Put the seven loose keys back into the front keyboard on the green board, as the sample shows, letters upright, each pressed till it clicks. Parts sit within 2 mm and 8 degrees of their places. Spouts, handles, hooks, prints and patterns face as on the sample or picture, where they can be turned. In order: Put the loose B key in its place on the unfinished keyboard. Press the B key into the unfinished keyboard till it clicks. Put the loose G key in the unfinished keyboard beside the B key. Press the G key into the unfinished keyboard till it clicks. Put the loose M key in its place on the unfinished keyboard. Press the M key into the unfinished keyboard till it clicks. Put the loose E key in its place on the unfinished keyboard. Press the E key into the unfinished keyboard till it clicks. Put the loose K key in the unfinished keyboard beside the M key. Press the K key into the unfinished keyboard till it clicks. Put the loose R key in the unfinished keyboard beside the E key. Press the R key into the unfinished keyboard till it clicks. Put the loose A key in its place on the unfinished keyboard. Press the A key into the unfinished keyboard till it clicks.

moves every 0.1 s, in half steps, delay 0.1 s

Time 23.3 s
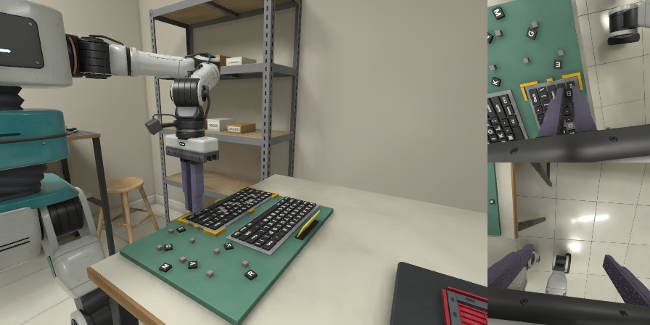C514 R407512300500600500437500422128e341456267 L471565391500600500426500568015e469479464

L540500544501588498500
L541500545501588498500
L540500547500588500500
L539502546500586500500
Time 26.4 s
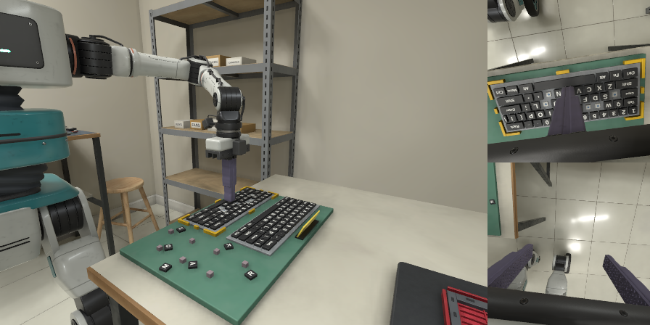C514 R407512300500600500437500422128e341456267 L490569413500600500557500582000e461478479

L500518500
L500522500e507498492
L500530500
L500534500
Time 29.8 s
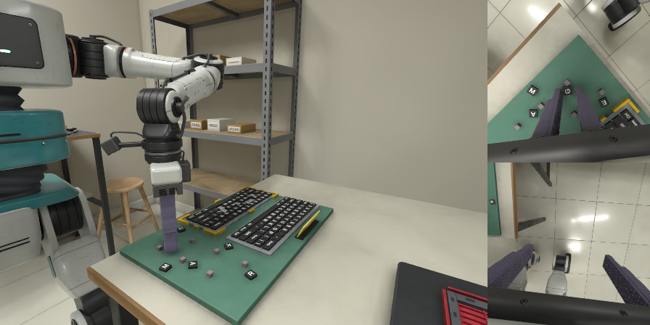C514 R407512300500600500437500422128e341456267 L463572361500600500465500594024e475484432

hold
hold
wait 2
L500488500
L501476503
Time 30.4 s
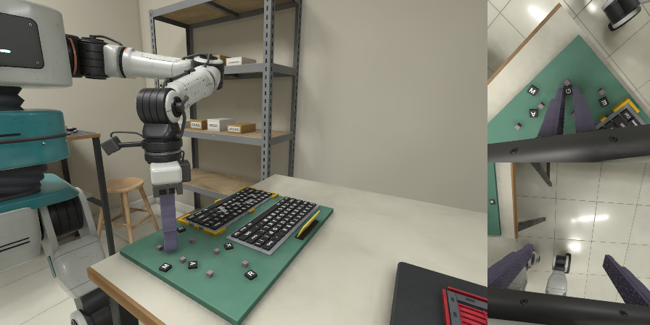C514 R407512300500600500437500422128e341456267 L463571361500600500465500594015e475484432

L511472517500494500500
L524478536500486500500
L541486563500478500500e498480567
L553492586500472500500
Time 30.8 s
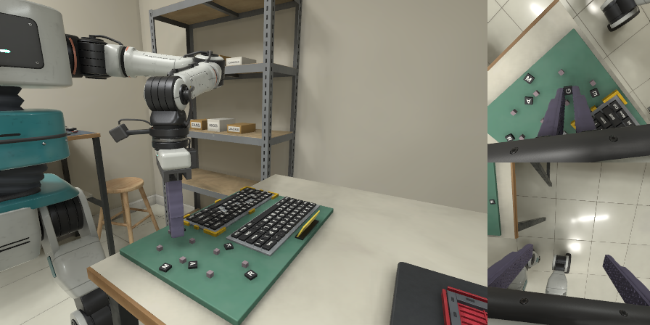C514 R407512300500600500437500422128e341456267 L467566366500600500458500591015e475482437

L562496600500468500500
L567498607502466501500
L569500608502464501500
L567502607500464500500
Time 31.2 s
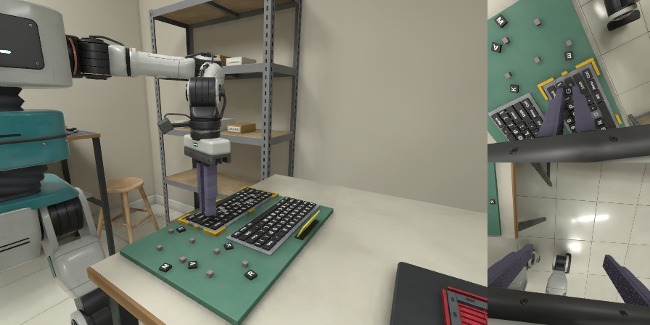C514 R407512300500600500437500422128e341456267 L480565388500600500437500578015e471479458

L561504601501468498500
L556506590503470499500
L542510566503478499500
L527514542500486500500
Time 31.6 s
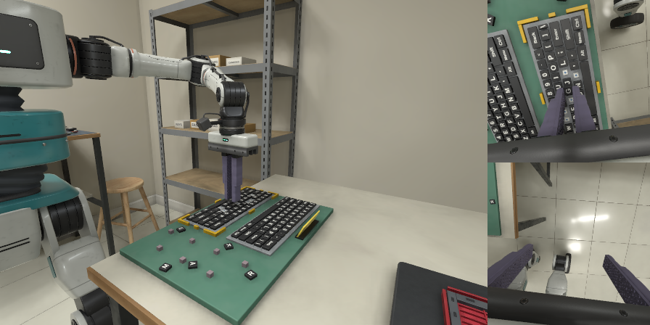C514 R407512300500600500437500422128e341456267 L493566409500600500420500561015e464479474

L514510521
hold
hold
hold
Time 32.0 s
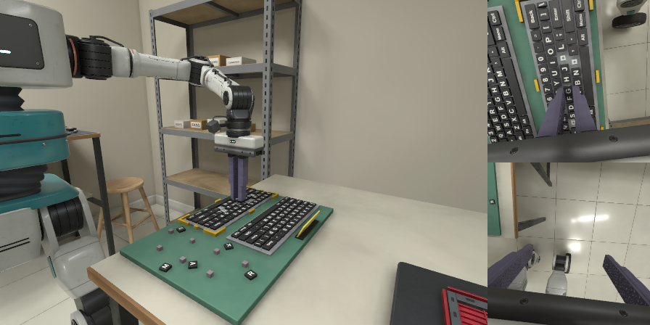C514 R407512300500600500437500422128e341456267 L495568413500600500418500557015e462479477

L500500500
hold
L500504500500498500500
L501508498
L501510498
L500508500500500500510
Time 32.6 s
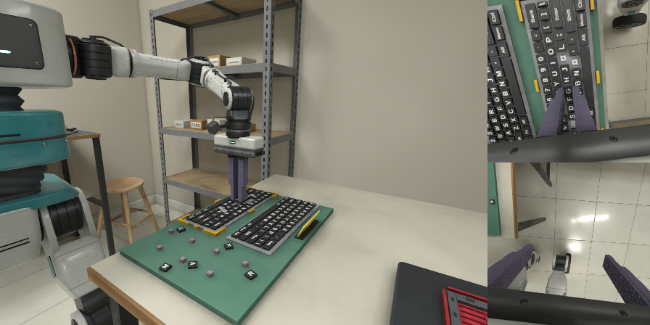C514 R407512300500600500437500422128e341456267 L495569413500600500418500557015e462479477

L500504500500500500505
L500502500
hold
hold
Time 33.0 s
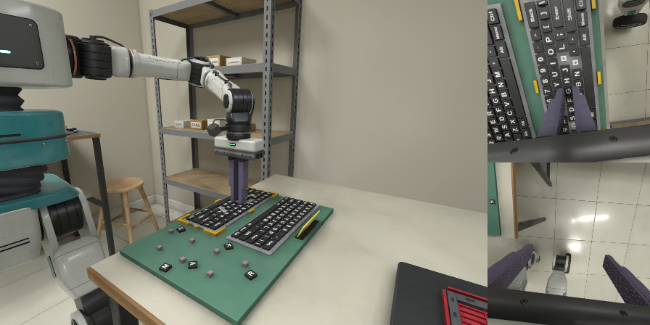C514 R407512300500600500437500422128e341456267 L496570413500600500418500557018e462479476

hold
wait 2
L497496496
L494492494500500500480e500494500
Le503490499
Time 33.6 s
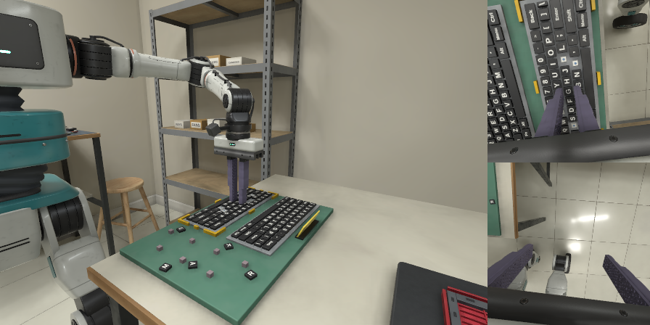C514 R407512300500600500437500422128e341456267 L495569412500600500418500557020e462479476

L498498499
hold
hold
hold
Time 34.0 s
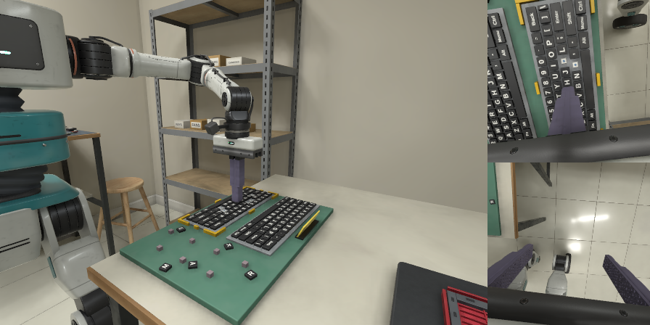C514 R407512300500600500437500422128e341456267 L495569412500600500418500557000e462478476

L500502500
L500506500
L500512500
L500518500
L500522500
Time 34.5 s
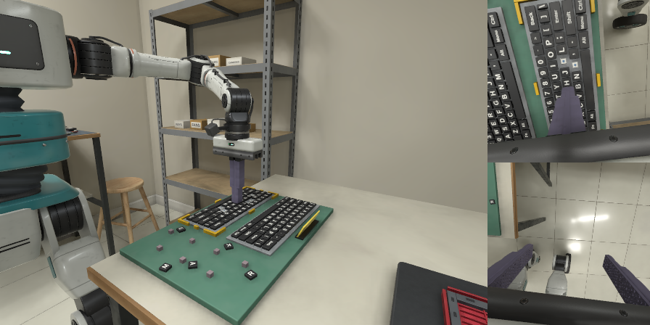C514 R407512300500600500437500422128e341456267 L495570412500600500418500557000e463478476

L500530500
L500536500
L500536500
hold
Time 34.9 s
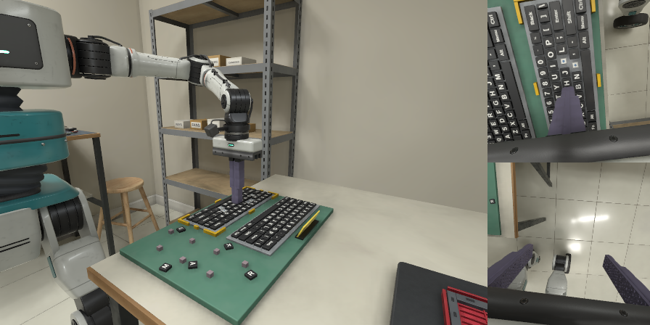C514 R406511300500600500437500422128e341456267 L495570412500600500418500557000e463478475

hold
hold
L500510500
L499486497500500500524
L492476482
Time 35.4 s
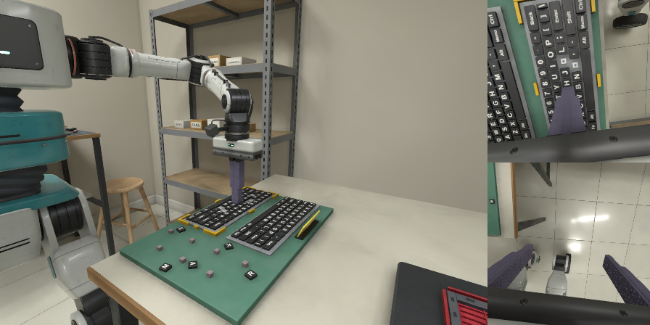C514 R407512300500600500437500422128e341457267 L495570412500600500418499557000e463479475

L481474460498498499500
L469486431500494500500
L463494409500492500500
L454498396500492500500
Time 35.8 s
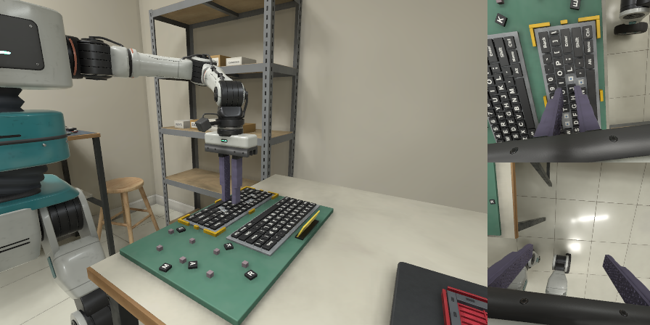C514 R407511300500600500437500422128e341456267 L491566404500600500416500555021e465478471

L451498389500492500500
L449500388500492500500e530506403
L450500386500492500500e524500397
L448502385499492502500
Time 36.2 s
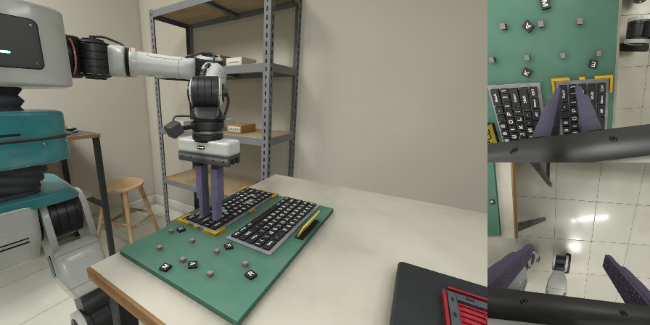C514 R407511300500600500437500422128e341456267 L479565377500600501413500549024e473480452

L449502388497492501500
L453504395498492499500
L459506407498492499500
L469514431
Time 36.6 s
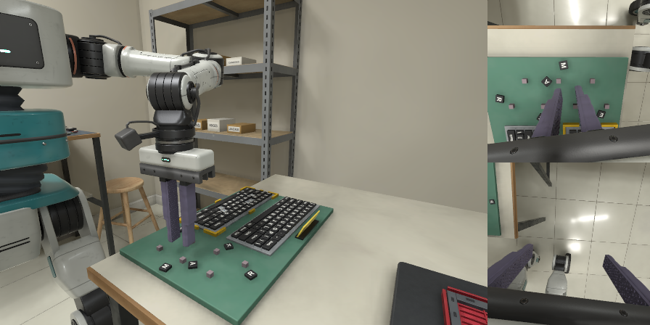C514 R407512300500600500437500422128e341456267 L469566353500600501410500544024e475482429

L479518455500498500500e491510454
L490512476500498500500e495502479
Le499498497
hold
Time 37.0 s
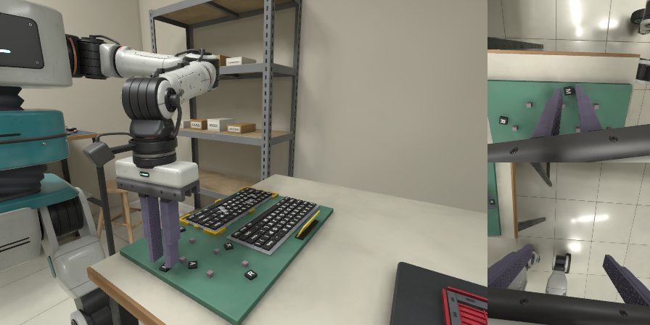C514 R407512300500600500437500422128e341456267 L465569345500600501409500541024e473484417

hold
L500510500
L500516500
L499516502
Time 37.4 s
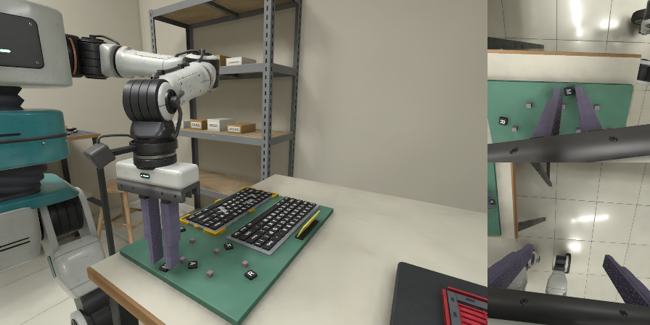C514 R407512300500600500437500422128e341456267 L465570345500600501409500542024e473485417

L502510501
hold
L500502500
L499500502500500500476
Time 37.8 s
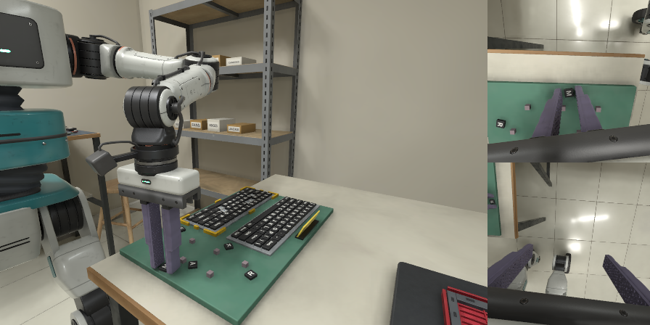C514 R407512300500600500437500422128e341456267 L466571345500600500409500542024e473486417

hold
L500500500
hold
hold
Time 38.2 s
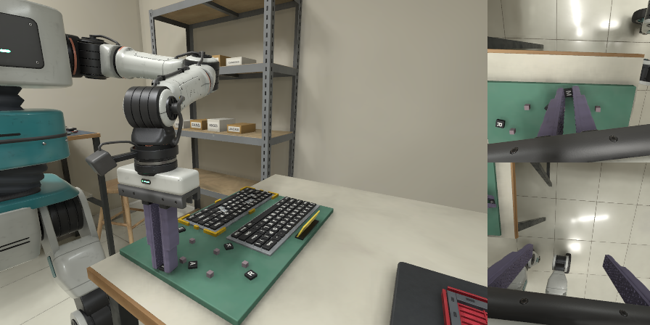C514 R407512300500600500437500422128e341456267 L465572345500600500409500542015e473486417

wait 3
L500488500
L502476501500498500500
L504472509500486500500
L506476519500472500500
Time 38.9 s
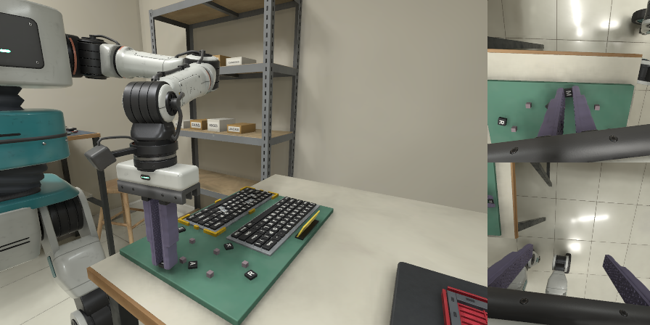C514 R407512300500600500437500422128e341456267 L466569345500600500409500541015e473485418

L510484535500452500500
L515492547500434500500e508488548
L518498555499424502500
L517500557500420500500
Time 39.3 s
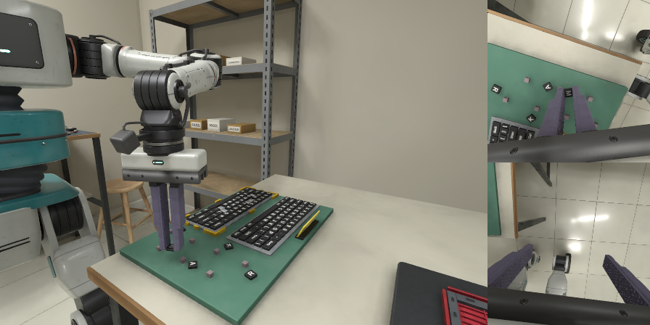C514 R407512300500600500437500422128e341456267 L467565351500600500401500515015e475482425

L519500558502418501500
L519500558502416501500
L519500558500416500500
L519502558500416500500e494496556
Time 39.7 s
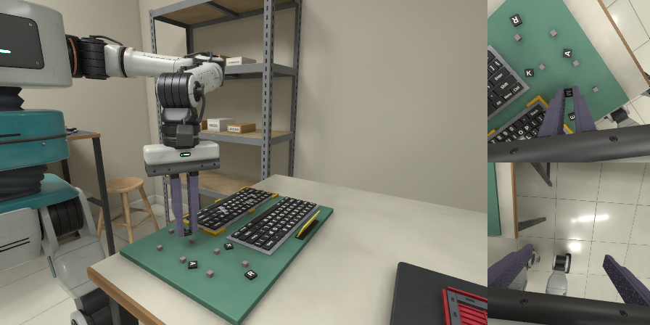C514 R407512300500600500437500422128e341456267 L472565365500600500414500449015e475483438

L519500558500416500500e493490555
L519500558500418500500
L520500559502418501500
L519500558502416501500
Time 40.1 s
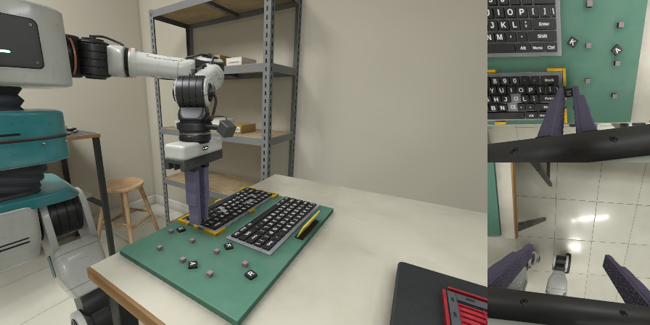C514 R407512300500600500437500422128e341456267 L476565377500600500461500408015e473482451

L519500558500416500500
L518500560500418500500
L518500560500418500500
L519502558500418500500
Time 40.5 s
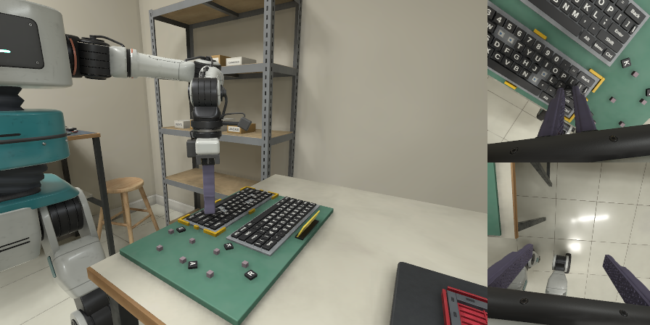C514 R407512300500600500437500422128e341456267 L479565389500600500515500401015e469482463

L517504552500422500500e481490540
L515504547502432501500
L512508536500448500500
L507514524500466500500
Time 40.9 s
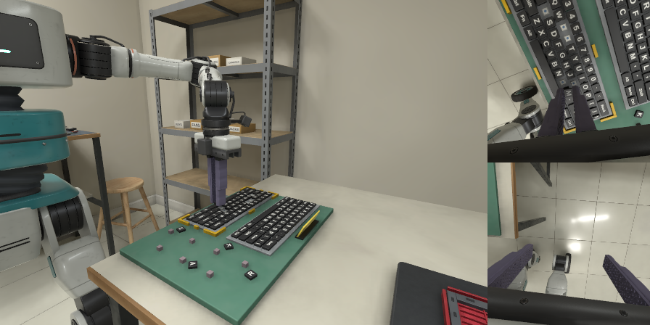C514 R407512300500600500437500422128e341456267 L483566401500600500568500426015e465480472

L503512511500484500500
hold
hold
L500498500501500498500
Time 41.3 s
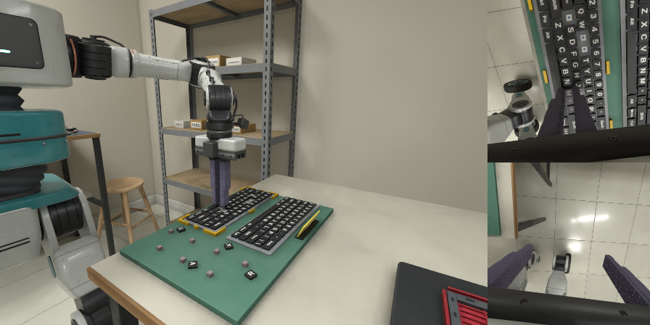C514 R407512300500600500437500422128e341456267 L484568405500600500582500443015e463480475

hold
L500500500500500500500
hold
L500504500
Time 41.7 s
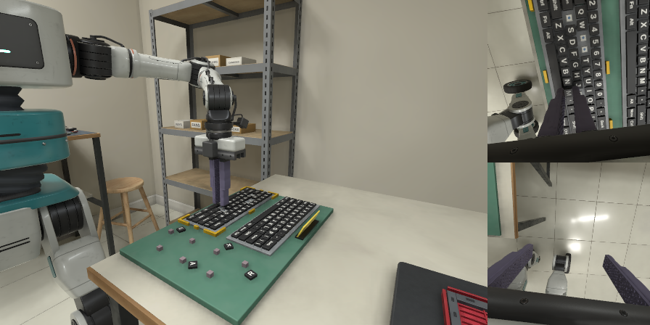C514 R407512300500600500437500422128e341456267 L484568405500600500582500443015e463480475

L501508498
L501510498
L500508500500500500510
L500504500500500500505
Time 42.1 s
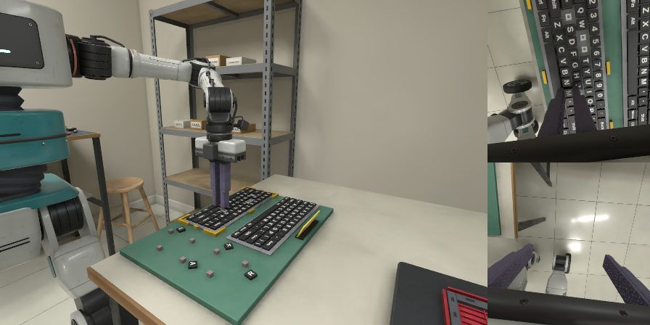C514 R407512300500600500437500422128e341456267 L484569405500600500582500443015e464481474

hold
L500500500
hold
hold
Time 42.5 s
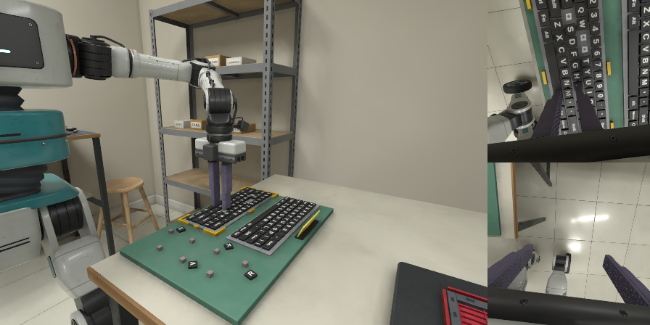C514 R407512300500600500437500422128e341456267 L484570405500600500582500443020e464481474

hold
hold
L500496500
L500492500500500500480
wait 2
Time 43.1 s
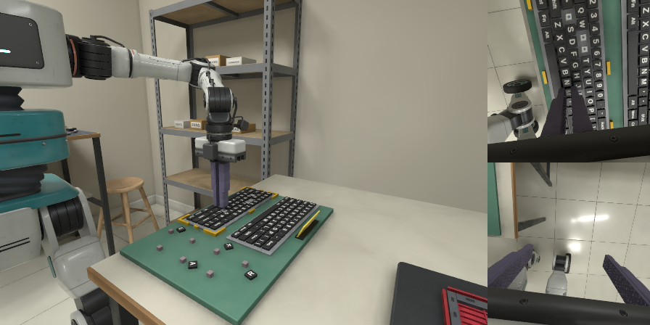C514 R407512300500600500437500422128e341456267 L484569405500600500582500443000e463481474

hold
hold
L500506500
L500512500
L500518500
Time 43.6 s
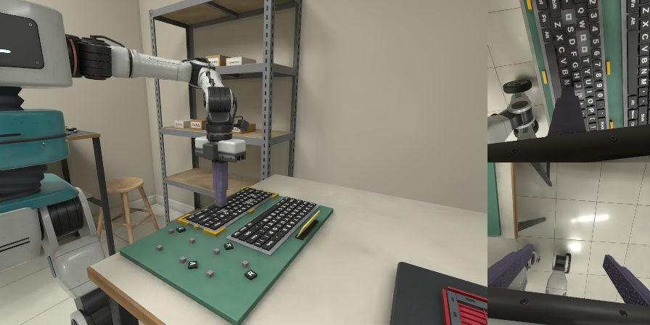C514 R407512300500600500437500422128e341456267 L484569405500600500582500443000e463481474

L500522500
L500528500
L499534502
L499536502
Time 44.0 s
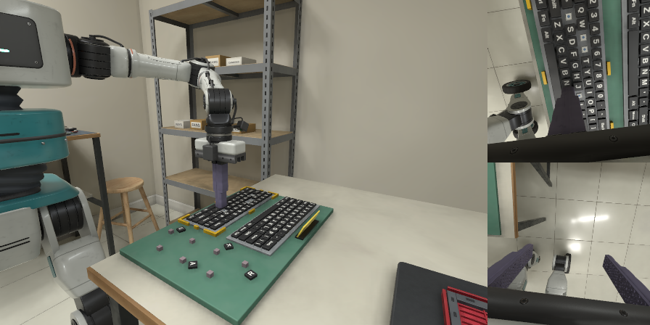C514 R406511300500600500437500422128e341456267 L484570405500600500582499443000e464481474

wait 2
L499510502
L496486498502500501524
L488476484500504500500
L477472467498510499500
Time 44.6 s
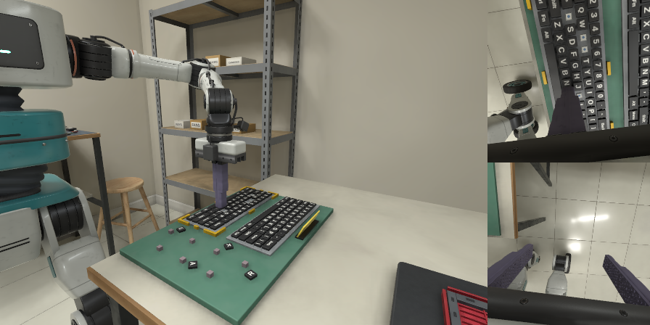C514 R407512300500600500437500422128e341456267 L484570405500600500582500443000e464481474

L456484442500518500500
L441494420500524500500e532502438
L432502408500526500500
L434506412500526500500
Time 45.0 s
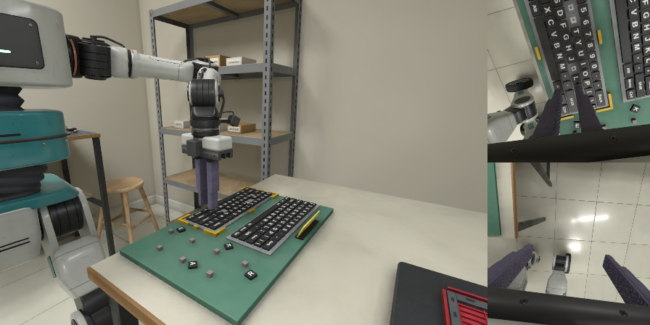C514 R407512300500600500437500422128e341456267 L475565393500600500574500433024e468481466

L449514434500520500500
L471520461499512502500
L486514483499506502500
hold
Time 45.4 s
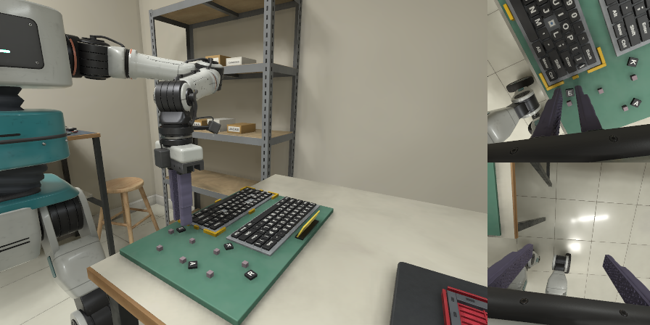C514 R407512300500600500437500422128e341456267 L465568379500600500564500423024e473485451

hold
L500500500
L500502500
L500508500
L502516501500498500500
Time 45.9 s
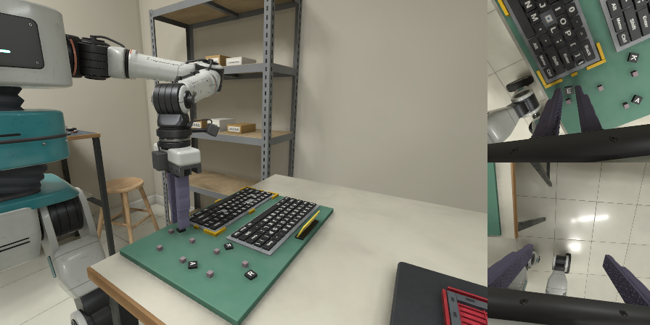C514 R407512300500600500437500422128e341456267 L464569378500600500563500422024e473485451

L502516501
L501510498
hold
hold
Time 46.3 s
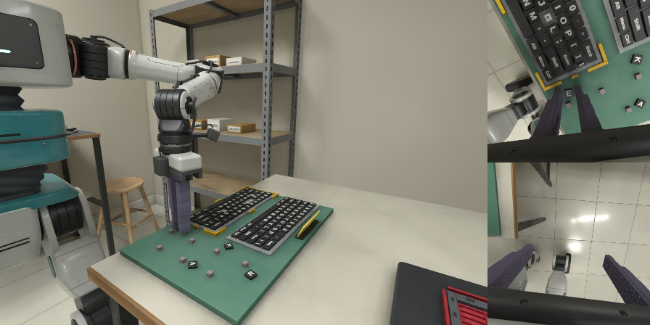C514 R407512300500600500437500422128e341456267 L464571378500600500564500423024e473486450

L500500500500500500476
hold
hold
hold
hold
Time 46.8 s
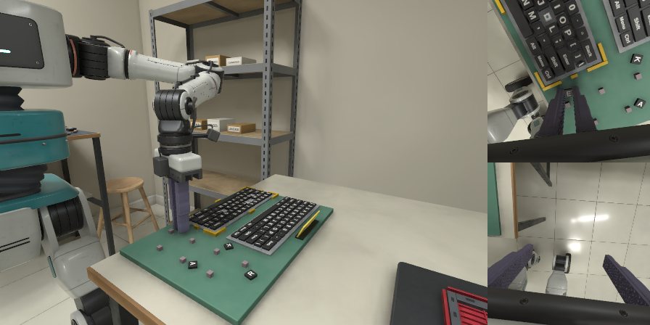C514 R407512300500600500437500422128e341456267 L464572378500600500564500423015e473486450

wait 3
L500488500
L503476504500502500500
L513472514500512500500
L528478529500526500500
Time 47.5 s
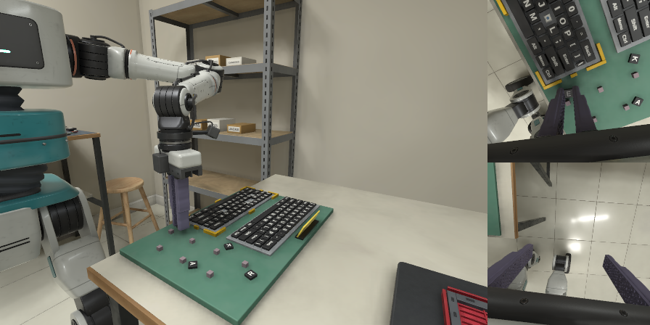C514 R407512300500600500437500422128e341456267 L465569378500600500563500423015e473485451

L548486549500546500500
L568492567500562500500e482478558
L581496578502570501500
L583500582502576501500
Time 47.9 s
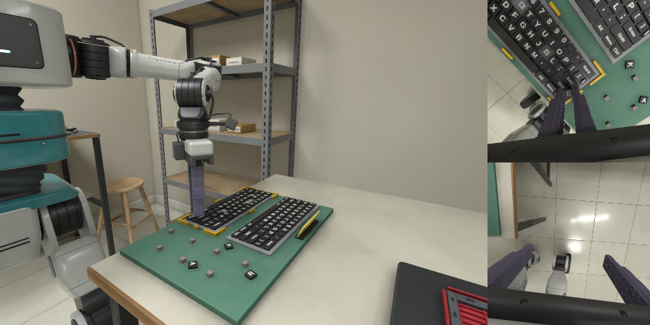C514 R407512300500600500437500422128e341456267 L474565388500600500536500407015e470482461

L584502584501578498500
L585502583501578498500
L579502577500574500500
L570504568500566500500
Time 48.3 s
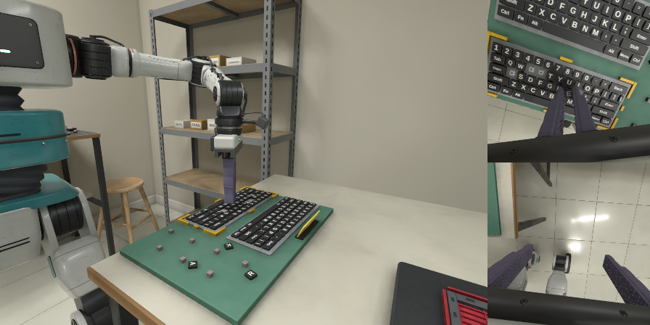C514 R407512300500600500437500422128e341456267 L493565406500600500480500402015e464479473

L552510551501550498500
L534514534501534498500
L516510516501518498500
hold
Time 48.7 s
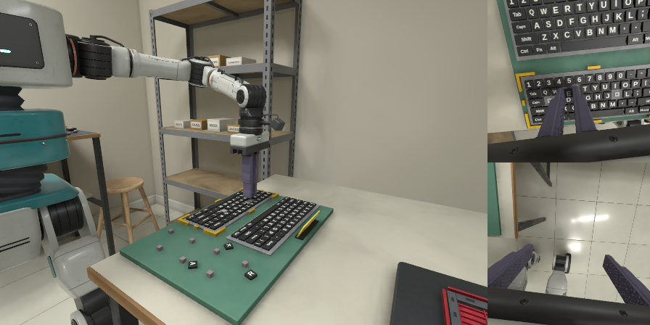C514 R407512300500600500437500422128e341456267 L504567418499600500445499417015e462480476

L500500500
hold
hold
L498504499
L498508499
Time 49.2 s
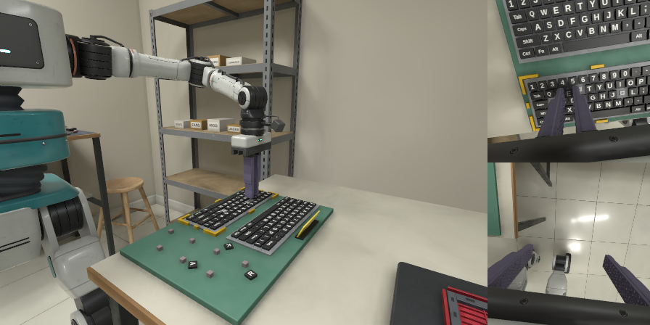C514 R407512300500600500437500422128e341456267 L505568418500600500443500418015e462480476

L498510499
L501508498500500500510
L500504500500500500505
L500502500
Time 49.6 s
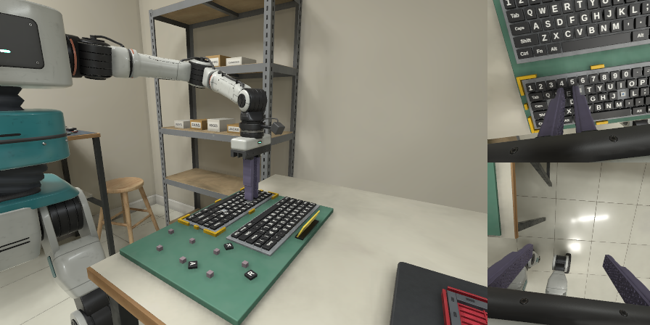C514 R407512300500600500437500422128e341456267 L505569418500600500443500418015e462480476

hold
hold
hold
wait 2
L500496500
